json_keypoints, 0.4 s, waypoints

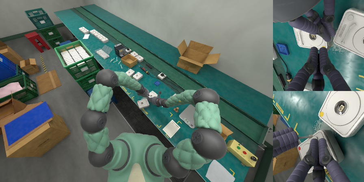R 537 -80 846, 50 52 -69, 39 -85 -36, 2. L 555 -62 887, 27 -38 -88, -86 32 -40, 4. Camera 47 6 1709, 56 6 -83, 10 -99 0
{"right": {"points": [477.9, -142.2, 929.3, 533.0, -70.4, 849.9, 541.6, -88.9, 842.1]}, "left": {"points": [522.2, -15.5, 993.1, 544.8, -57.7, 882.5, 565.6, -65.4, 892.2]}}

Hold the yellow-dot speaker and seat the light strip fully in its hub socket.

{"right": {"points": [531.9, -189.1, 918.3, 598.5, -121.1, 844.4, 604.7, -138.5, 836.8]}, "left": {"points": [560.4, -67.6, 977.6, 593.6, -104.7, 868.0, 611.7, -107.2, 876.1]}}
